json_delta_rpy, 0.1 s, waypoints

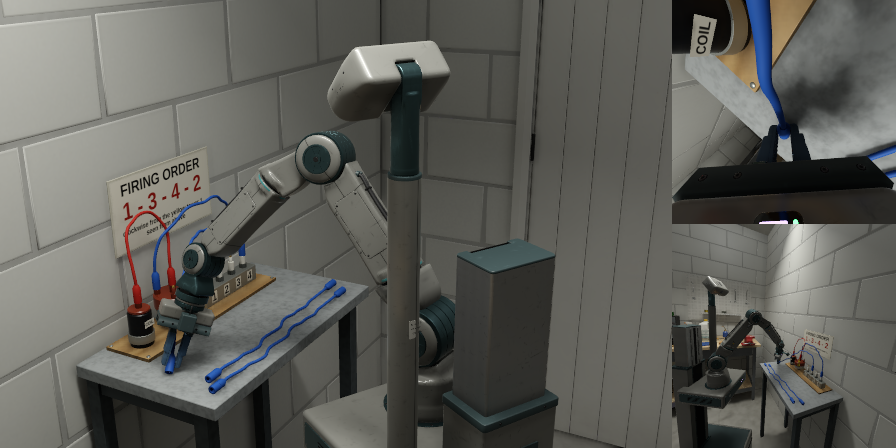R 432 388 27, -4 40 -91, -25 -89 -38, 17. Base. Camera -1043 820 850, 82 -47 -33, -50 -87 -2

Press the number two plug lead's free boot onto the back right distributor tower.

{"arm": {"position": {"x": 1.0, "y": -0.4, "z": 12.8}, "grip": 0.00}}
